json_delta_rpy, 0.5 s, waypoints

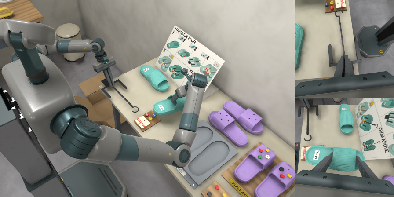R 675 -106 132, 10 42 -90, 97 -23 1, 89. L 454 275 46, 2 -40 -92, -100 -5 0, 5. Base. Camera -15 -706 1187, 39 51 -77, 80 -60 1

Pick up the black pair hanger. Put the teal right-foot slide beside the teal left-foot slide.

{"right": {"position": {"x": -31.9, "y": 120.5, "z": 0.4}, "rotation": {"roll": 0.6, "pitch": 0.5, "yaw": -35.8}, "grip": 0.59}, "left": {"position": {"x": -2.6, "y": 0.1, "z": 0.5}, "rotation": {"roll": -0.1, "pitch": 0.1, "yaw": -0.1}, "grip": 0.00}, "base": {"forward": 0.0, "left": 0.1, "turn_left": 0.0}}
